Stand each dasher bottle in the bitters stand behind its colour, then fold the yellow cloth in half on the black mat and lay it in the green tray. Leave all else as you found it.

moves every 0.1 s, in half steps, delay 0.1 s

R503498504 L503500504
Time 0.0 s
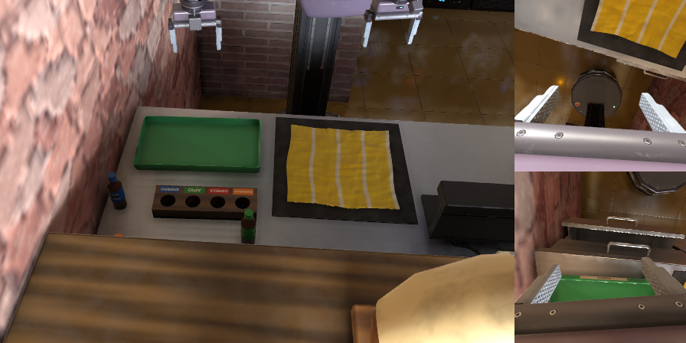C548 R462699545500600500599500514110e464620621 L588680529500600500401500486110e622614600

hold
R502500502e496496493 Le501498494
R500500502e494492491 Le506492491
Re490488492 Le510488488
Re488486492 Le513486485
Re488482490 L503502504e515482483
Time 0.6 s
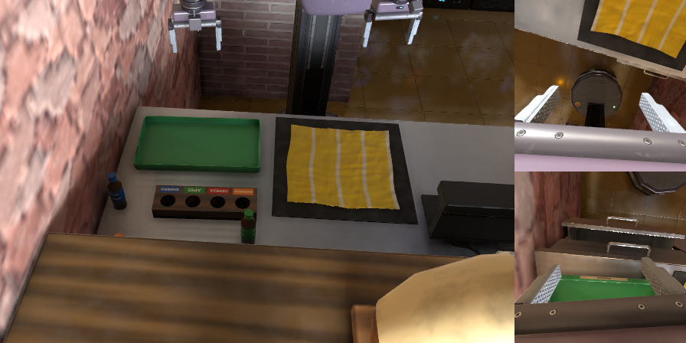C548 R461699545500600500599500514110e462618620 L588680529500600500401500486110e624612599

Re488480490 Le515478483
R503500504e485478489 Le515478483
Re487478488 Le514478481
Re487478488 Le512478481
Re487478486 Le511478483
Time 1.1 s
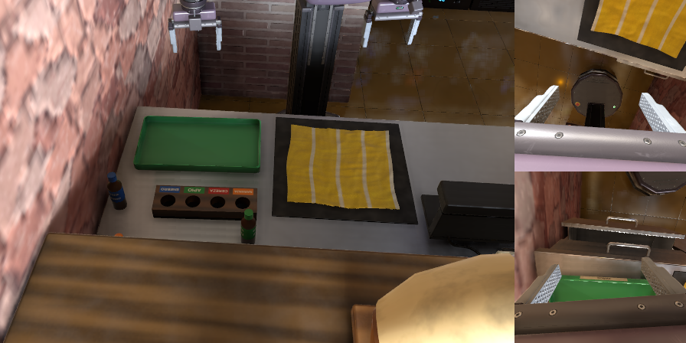C548 R462699545500600500599500514110e458611619 L588680529500600500401500486110e630604594

Re489480488 Le507480484
Re491482488 Le505482485
R503496504e494484489 L501498504e503486487
Re496486491 Le500488490
R501496504 L503496504
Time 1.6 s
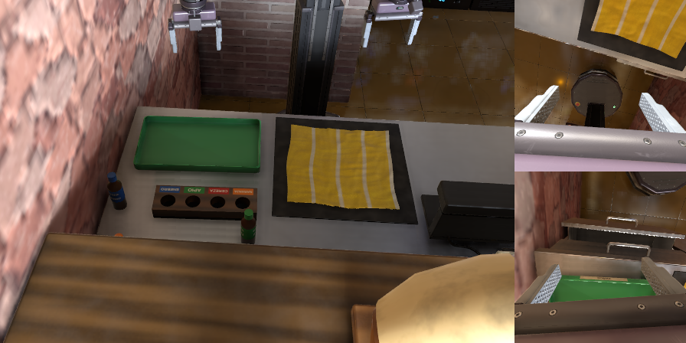C548 R462699545500600500599500514110e456606617 L587680529500600500401500486110e633599591

Re498496492 Le497498495
hold
hold
hold
hold
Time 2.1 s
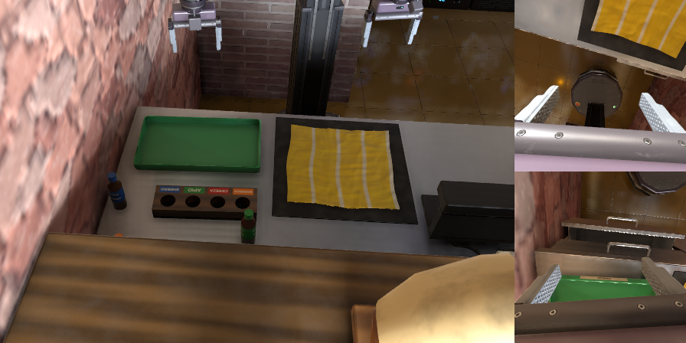C548 R461699545500600500599500514110e455605617 L588680529500600500401500486110e633598591

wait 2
R500498502498496498500
R500500500495494495500
R500502500494492493500
R498504500494490493500
R500504500492488491500e486520509
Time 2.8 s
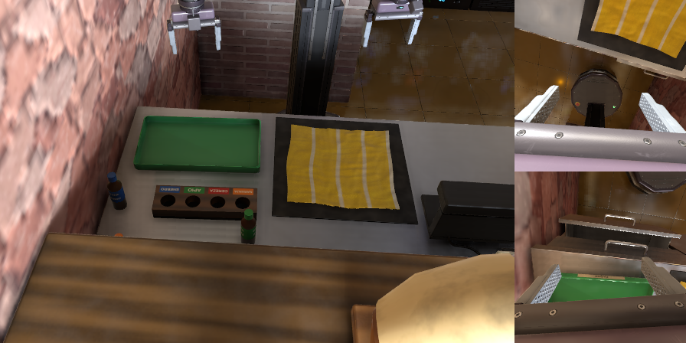C548 R461700544504600498598497518110e454607619 L588680529500600500401500486110e633598591

R502506498490484490500
R503508495488480490500e481530514
R507510492485478489500e479536515
R510512490485476487500e478538513
R514514487483474485500e478542513
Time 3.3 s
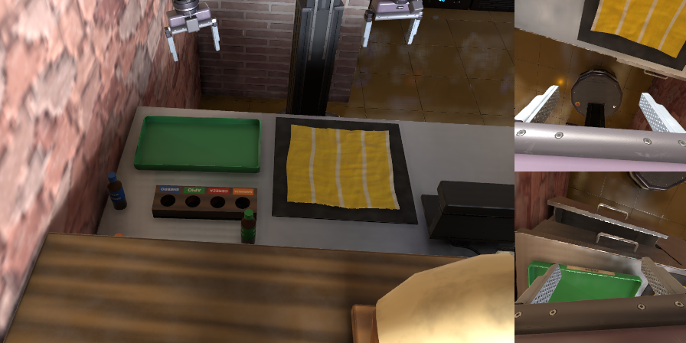C548 R462702542515598489593490535110e449614624 L588680529500600500401500486110e633598591

R521516483479470486500e478546513
R530516479477466486500e479552506
R538516476475464487500e480556502
R545516470471462490500e483558495
R556512464467458491500e484560491
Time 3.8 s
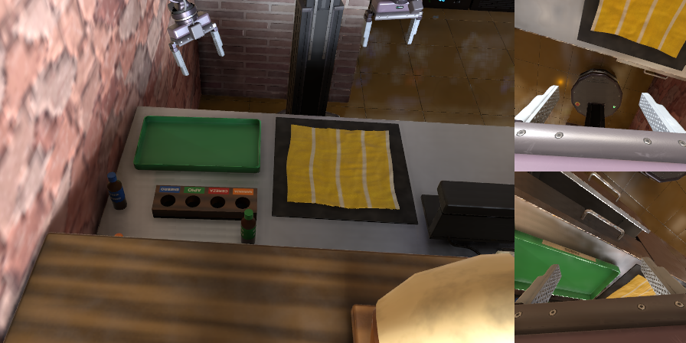C548 R469708536535591476574489566110e443629627 L588680529500600500401500486110e633598591

R566508462465454491500e488562482
R571504459463454491500e493558475
R578500455460452494500e497558466
R586494453456450497500e496552462
R589490455457452501500e503546454
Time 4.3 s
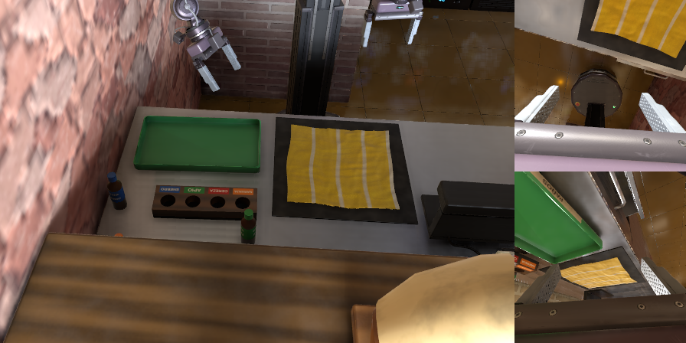C548 R486710525553578467541510590110e441642623 L588680529500600500401500486110e633598591

R581492456460456506500e508542449
R571494459462460512500e509534447
R559500459465464520500e513528446
R549504461468468525500e516512441 L501500504e493506497
R545500460469468529500e518498441
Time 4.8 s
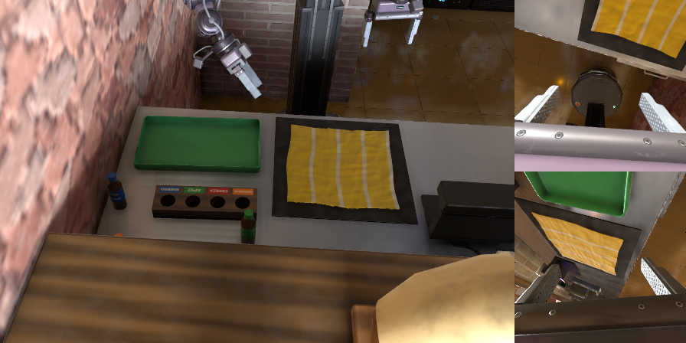C548 R507709512561570464500546589110e443651610 L588680529500600500401500486110e634598591

R540494457466466534500e522490440
R534490458469466535500e525486442
R529488461469468537500e525478446 Le491504496
R520480459469468539500e526472450
R510474461471470539500e529462455
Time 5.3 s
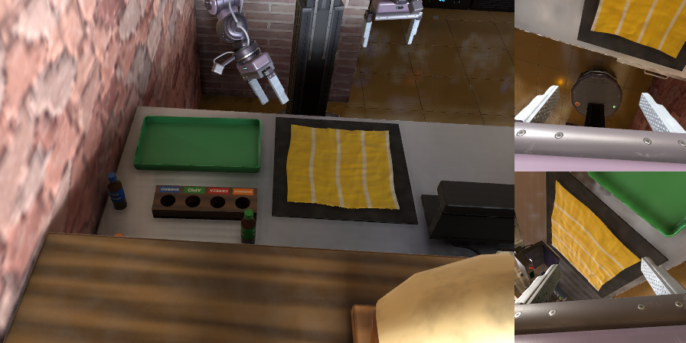C548 R517708499548578459453562562110e450647593 L588680529500600500401500486110e633598591

R502472461472472541500e527458462
R496464460472476541500e526458468
R490460461474478540500e527456472
R482456461476480542500e528452476
R476452464478482541500e526454480
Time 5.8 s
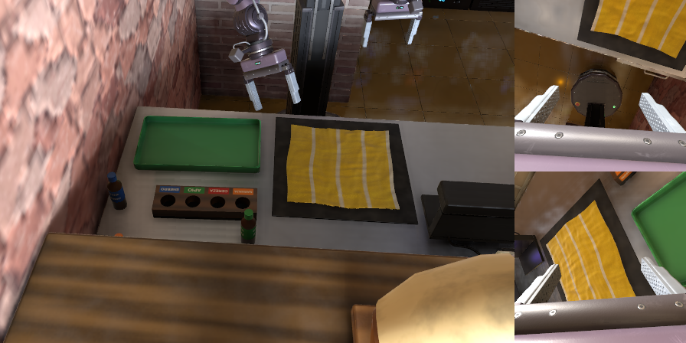C548 R516699487529581448418549531110e456634585 L588680529500600500401500486110e633598591

R473450467480486539500e525456484
R469450470481488535500e522460489
R470448474482490532500e521462494
R471450478486492532500e521464494
R472452481488494529500e519470494
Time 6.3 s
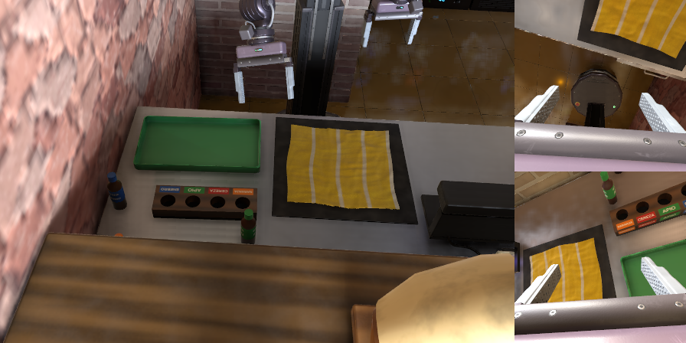C548 R508687478510577437404523514110e460625584 L587680529500600500401500486110e633598591

R476456485488494523500e516474497
R479464488492496518500e514476499
R482470492493498516500e514480497
R487476497494498511500
R494484499497498507500
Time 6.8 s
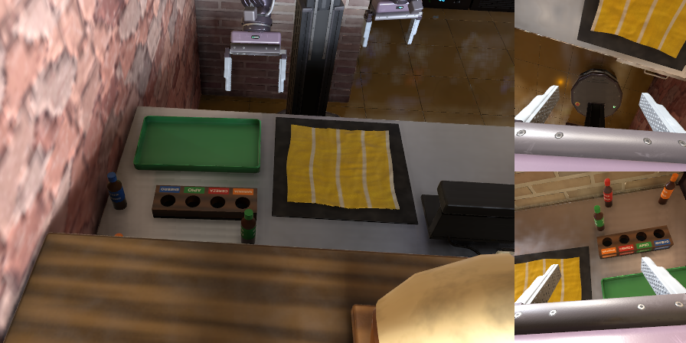C548 R501676473497572431400503508110e463618585 L587680529500600500401500486110e633598591

R498494502499500504500
hold
hold
hold
hold
hold
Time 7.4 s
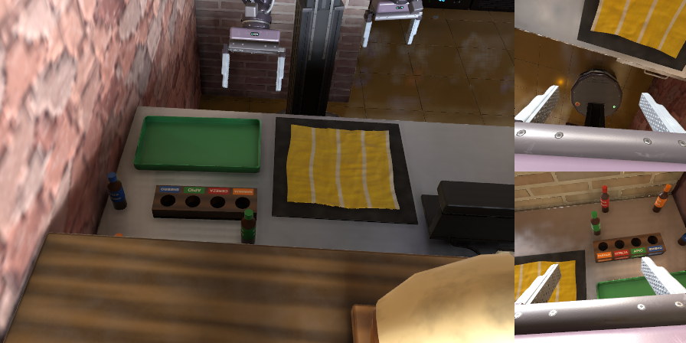C548 R500674473495571429400500507110e464617585 L587680529500600500401500486110e633598591

R503496505
hold
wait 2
R502504500500500500460
R503514493500500498460
R505530485500500500460e507528476
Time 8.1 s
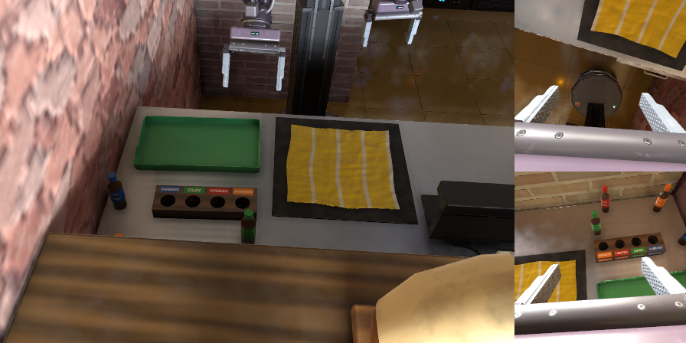C548 R500675473495571429400500507110e464617585 L588680529500600500401500486110e633598591

R507544476e507546466
R507560466500502500460e512552461
R506570460500500500462
R508572461498500500500
R507564466
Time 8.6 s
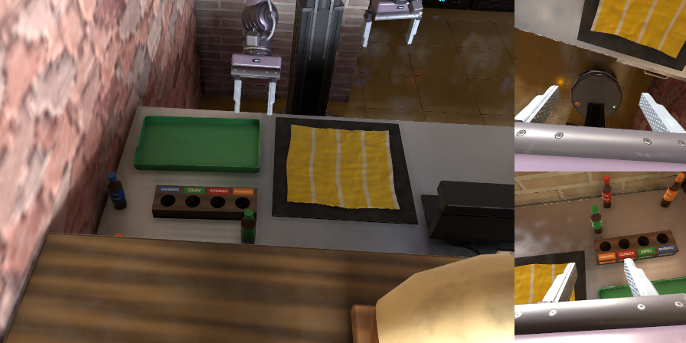C548 R501689464495571430400500507057e466627577 L587680529500600500401500486110e633598591

R507552474
R506538480
R503526487
R503514493
R502504500
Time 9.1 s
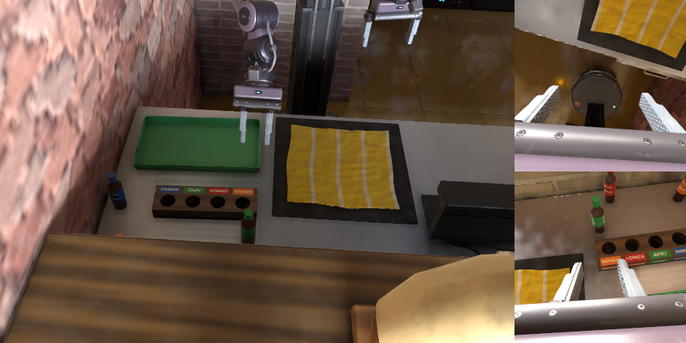C548 R502703456495571430400500508046e472633570 L588680529500600500401500486110e633598591

hold
hold
hold
hold
B503499498
B510497496
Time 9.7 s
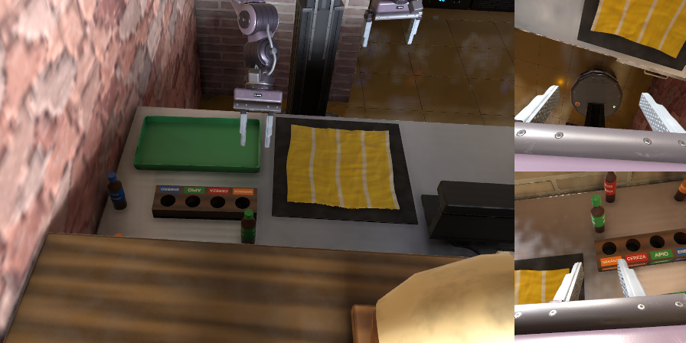C548 R502704456495571429400500508046e472634570 L587680529500600500401500486110e633598590

B517495493
B523493490
B528491487
B533489486
B538487484
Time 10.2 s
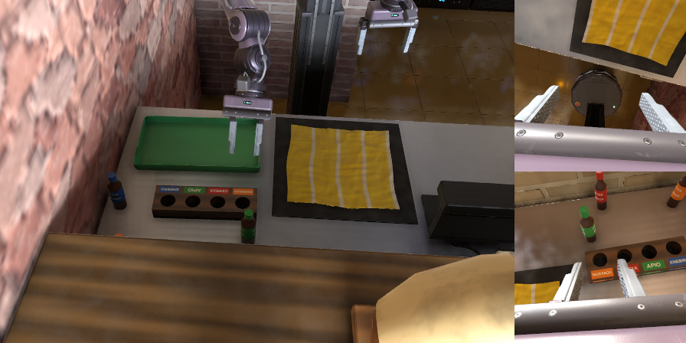C548 R495704448492571430401500511046e469634562 L582680518500600500401500489110e629598578

B541486482
B542486481
B543486481
B544486481
R503496504 B543486481
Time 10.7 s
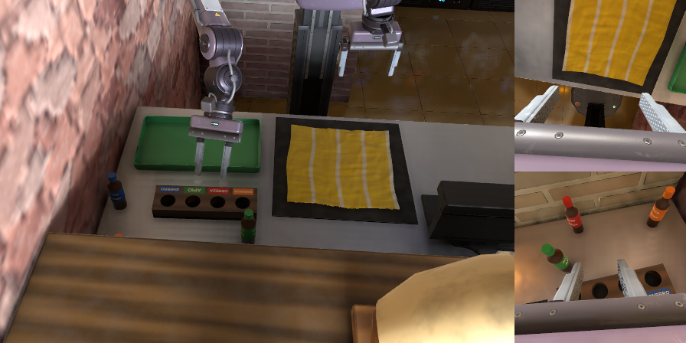C548 R476704430488571430402500518046e457634546 L567680494500600500400500496110e619598551

B540486482
B537487484
B534489485
B529491487
B524493489
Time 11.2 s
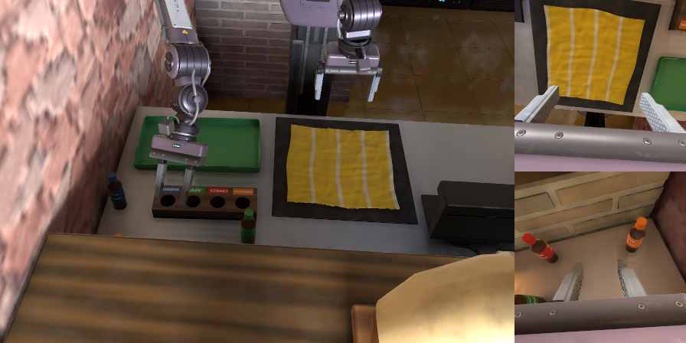C548 R454704413483571431403500525046e444634530 L551680470500600500400500503110e606598522

B518495492
B511496495
hold
hold
hold
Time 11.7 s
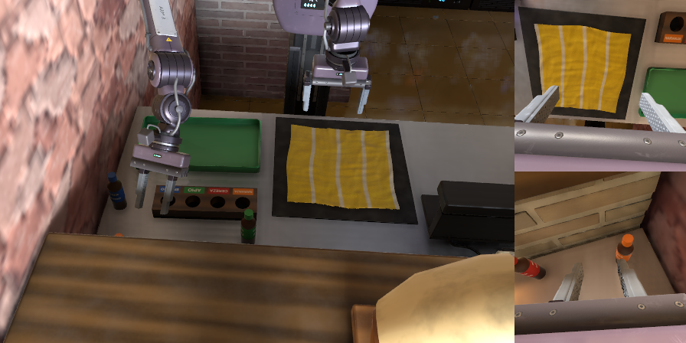C548 R448704408481571432404500527046e441633526 L546680463500600500400500506110e603598516

hold
hold
hold
hold
hold
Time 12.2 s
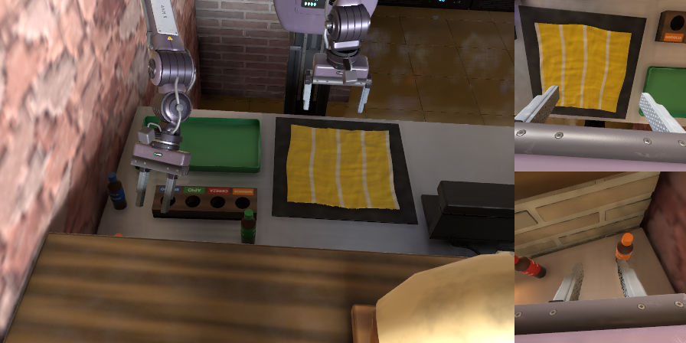C548 R448704408481571432404500527046e441634526 L546680463500600500400500505110e603598516

hold
hold
R494500499
R484504493
R467510487500504500500
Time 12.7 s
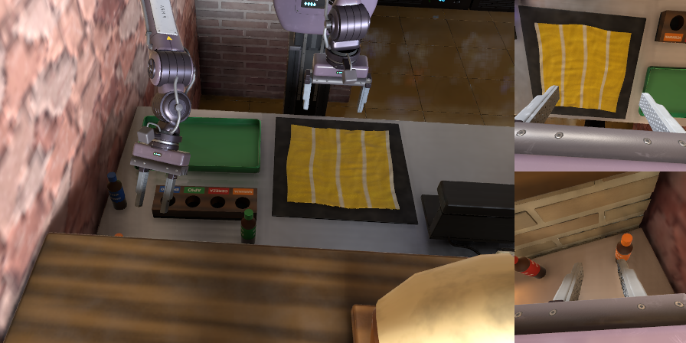C548 R448704408481571432404500527046e441634526 L546680464500600500400500505110e603598516

R454514483500506500500
R454514483500506500500
R458512486500506500500
R469506490
R485502495498502502500
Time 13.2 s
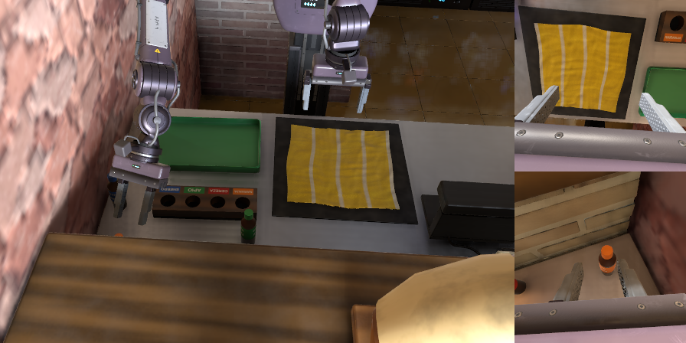C548 R435709403478571433405500531046e444638522 L546680464500600500400500505110e603598516

R494500499
R498498502500502500500
hold
hold
R502502500
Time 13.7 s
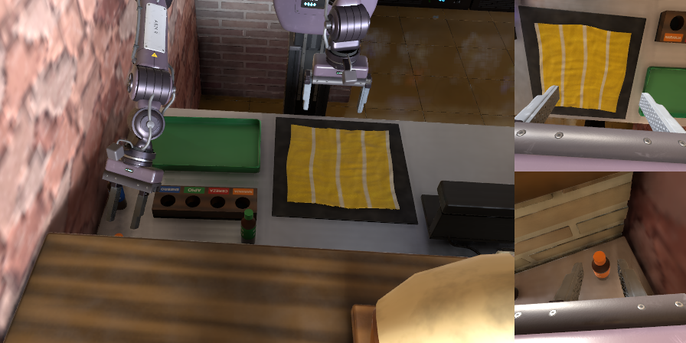C548 R433709402477571433405500533046e444639522 L546680464500600500400500505110e603598516

R501508494
R497514486
R496516480
R494520481
R497518484
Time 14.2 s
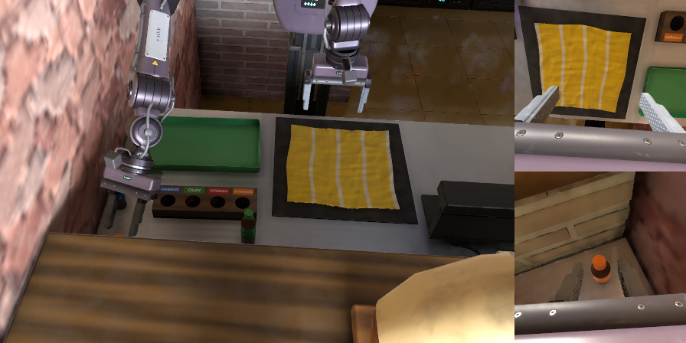C548 R432713398477571433405500533046e449643517 L546680464500600500400500505110e603598516

R498512490
R499506496
R500500500
hold
hold
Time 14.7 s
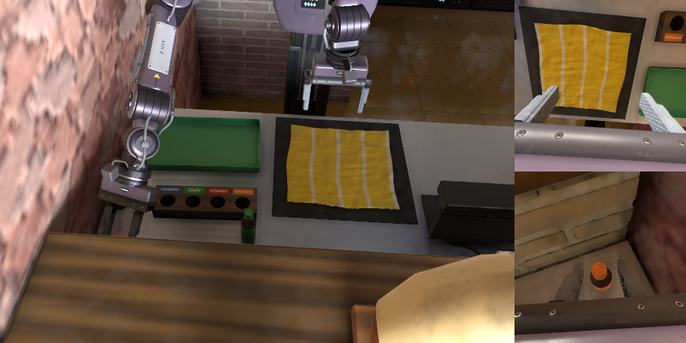C548 R431716395477571433405500533046e452645515 L546680464500600500400500505110e603598516

R503496504500500500460
R503496504500500500460
R503498505500500500460
hold
R503496504500500500462
R503496504
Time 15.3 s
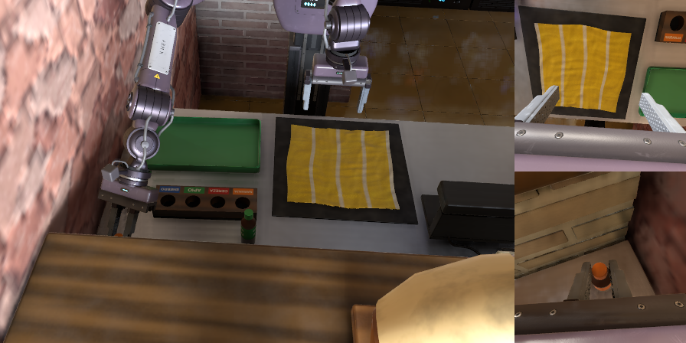C548 R431716395477571433405500533018e452645515 L546680464500600500400500505110e603598516

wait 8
R501494506
hold
hold
hold
R508488507
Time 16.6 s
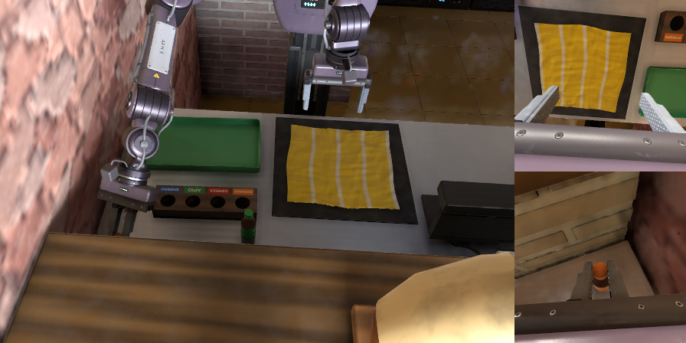C548 R431716395477571433405500533018e452645515 L546680464500600500400500505110e603598516

R512478510
R522464516
R534450524498498500500
R552444534500494500500
R566446543500492500500
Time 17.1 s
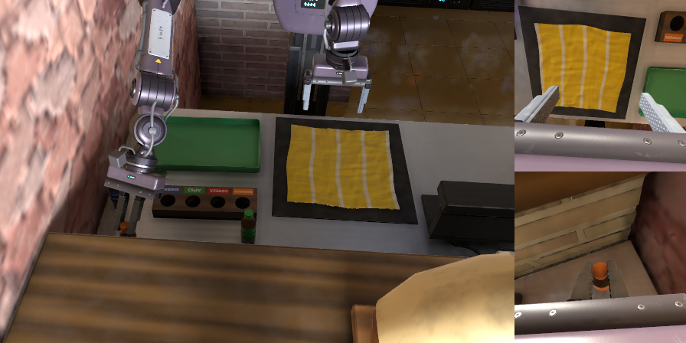C548 R438706400478571433405500531018e446638520 L546680464500600500400500505110e603598516

R580460549500490500500e481466525
R586478551500488500500
R589492553500486500500
R589498553500486500500
R589500555500486500500
